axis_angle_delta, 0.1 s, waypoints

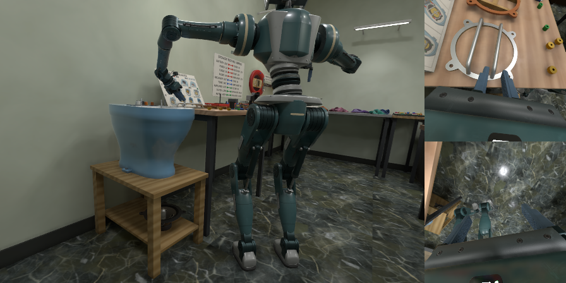R 346 -298 1024, -1 0 -100, 0 -100 0, 110. L 375 479 857, 41 -59 -70, -82 -58 0, 27. Base. Camera -1012 507 846, 97 -16 -18, -16 -99 5

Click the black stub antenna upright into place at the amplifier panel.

right position: 0.0 -0.1 0.0; rotation: -0.41 0.11 0.91 0.1
left position: 0.7 -0.8 -2.2; rotation: -0.02 0.08 -1.00 1.2; gripper: 2.4
base: 0.0 0.0 0.0
